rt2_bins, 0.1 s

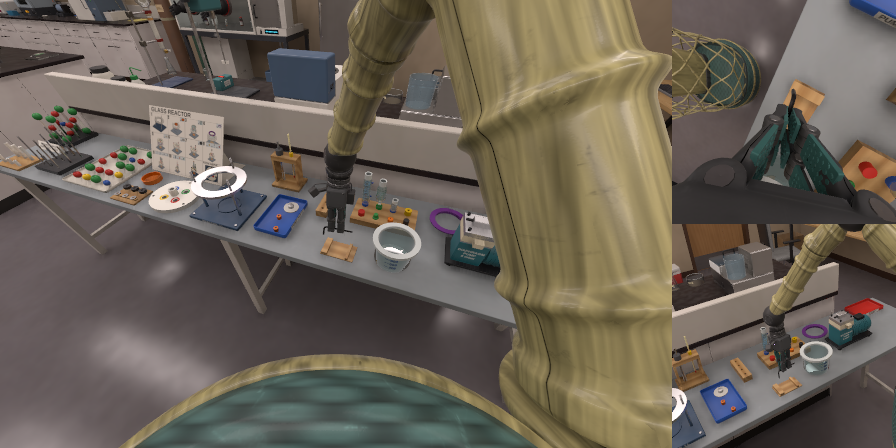R 663 0 136, -19 4 -98, 97 -16 -19, 4. Base. Head 0 46. Camera 131 0 694, 70 0 -72, 0 -100 0

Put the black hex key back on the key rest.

0 128 128 116 128 132 119 255 128 128 128 128 128
